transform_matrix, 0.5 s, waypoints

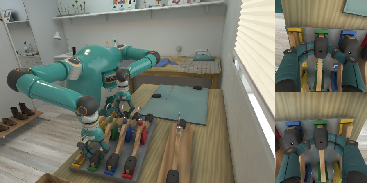R 455 -463 63, -6 0 -100, -95 -31 5, 32, tips 0 -25 144, 12 24 146, -12 24 146. L 356 -147 62, -3 -4 -100, 96 29 -4, 32, tips 0 24 144, 12 -25 146, -12 -25 146. Base. Camera 917 -783 563, -53 75 -40, 83 56 -7
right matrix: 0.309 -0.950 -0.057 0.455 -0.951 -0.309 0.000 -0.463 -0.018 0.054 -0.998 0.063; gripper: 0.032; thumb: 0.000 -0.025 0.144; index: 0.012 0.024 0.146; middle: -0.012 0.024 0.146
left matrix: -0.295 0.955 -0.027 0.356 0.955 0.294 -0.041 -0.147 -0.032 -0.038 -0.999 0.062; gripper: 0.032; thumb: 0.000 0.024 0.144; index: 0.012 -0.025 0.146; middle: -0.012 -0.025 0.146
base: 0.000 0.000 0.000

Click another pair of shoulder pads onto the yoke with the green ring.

right matrix: 0.305 -0.951 -0.054 0.454 -0.952 -0.305 -0.001 -0.463 -0.016 0.052 -0.999 0.051; gripper: 0.018; thumb: 0.000 0.013 0.124; index: 0.012 -0.007 0.132; middle: -0.012 -0.007 0.133
left matrix: -0.295 0.955 -0.027 0.356 0.955 0.294 -0.042 -0.147 -0.032 -0.038 -0.999 0.050; gripper: 0.017; thumb: 0.000 -0.012 0.126; index: 0.012 0.007 0.132; middle: -0.012 0.007 0.132
